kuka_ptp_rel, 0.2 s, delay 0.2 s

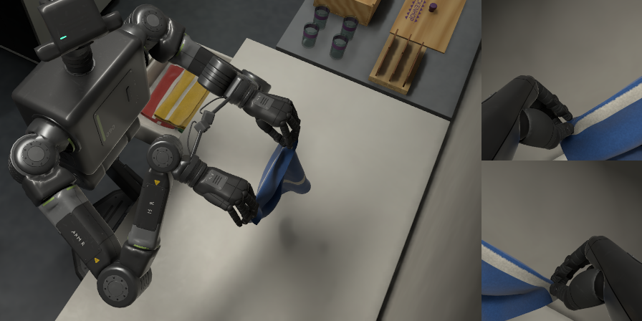R joints 64 21 -43 129 12 -110 50, 478 -91 1218, 53 1 -84, 84 1 53, 0, tips 17 37 124, 22 50 125, 8 50 127, -12 47 121, -27 49 109. L joints 57 15 -33 131 4 -112 37, 474 107 1217, 54 1 -84, -84 -1 -54, 0, tips 17 -37 125, 22 -53 126, 1 -50 127, -13 -47 122, -27 -49 109. Torso joints 361. Base. Camera 647 -560 2287, -20 46 -87, 89 46 4

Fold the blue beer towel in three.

R: PTP_REL {A1 0.45, A2 -0.09, A3 0.25, A4 -0.21, A5 0.27, A6 -0.14, A7 -0.32}
L: PTP_REL {A1 0.53, A2 -0.25, A3 0.09, A4 -0.12, A5 0.06, A6 -0.36, A7 -0.14}
L: GRIP(0.0)
